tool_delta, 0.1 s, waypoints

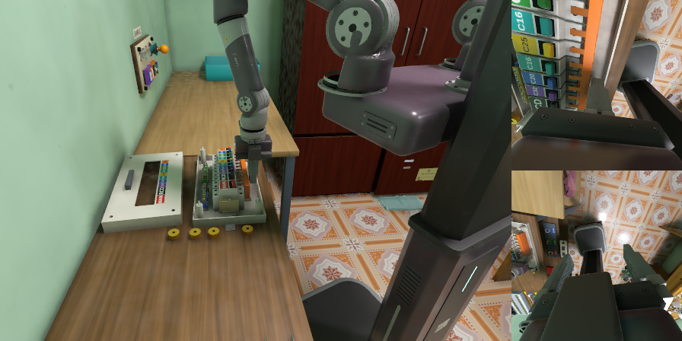R 337 132 1030, 0 100 0, 89 0 46, 94. L 1 454 712, 1 100 -1, 99 -1 12, 0. Base. Camera 502, 1 52 86, 100 -2 0

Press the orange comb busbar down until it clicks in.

R500500500500500500500 L500502473500500500501 B500500500
